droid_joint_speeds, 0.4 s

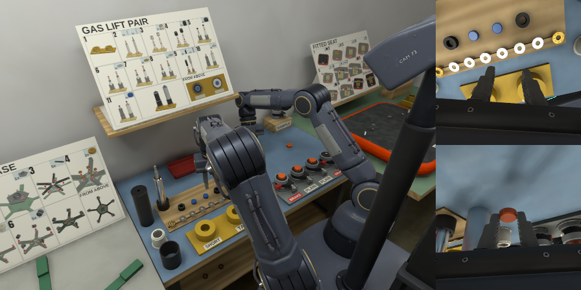R joints -18 51 -27 60 16 99 29, 509 -136 824, -45 26 -85, -50 -87 0, 25. L joints -25 20 -5 97 -18 71 -1, 430 127 873, 0 0 -100, -48 -88 0, 38. Torso joints 333. Base. Camera -136 539 1507, 65 -51 -56, -63 -77 -4

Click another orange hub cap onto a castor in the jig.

[0.05, -0.55, -0.13, 0.72, -0.26, -0.21, -0.30, 0.86, 0.00, 0.00, 0.00, 0.00, 0.00, 0.00, 0.00, 0.65, 0.000, 0.000, 0.000, 0.000]
